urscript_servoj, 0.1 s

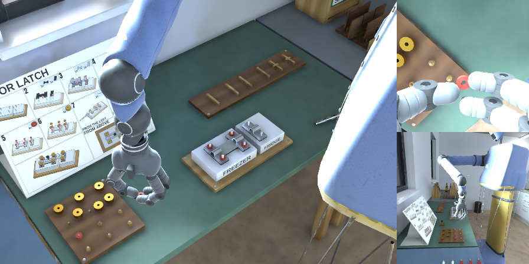R joints 86 2 -116 102 -64 -10 -11, 568 163 104, 1 1 -100, -94 -34 -1, 4, tips 0 -15 159, 15 15 161, -15 7 158. Torso joints 878. Base. Camera 49 766 1111, 36 -61 -71, -86 -52 1
servoj([1.5021, 0.0323, -2.0308, 1.7847, -1.1213, -0.1760, -0.1878])
rq_move(248)
set_thumb([0.000, -0.015, 0.159])
set_index([0.015, 0.015, 0.161])
set_middle([-0.015, 0.007, 0.158])
set_torso([0.878])
set_base([0.000, 0.000, 0.0000])

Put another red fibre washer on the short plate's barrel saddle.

servoj([1.5154, 0.1122, -2.0627, 1.8939, -1.1023, -0.2094, -0.2953])
rq_move(255)
set_thumb([0.000, -0.011, 0.157])
set_index([0.015, 0.008, 0.157])
set_base([0.000, 0.000, -0.0006])
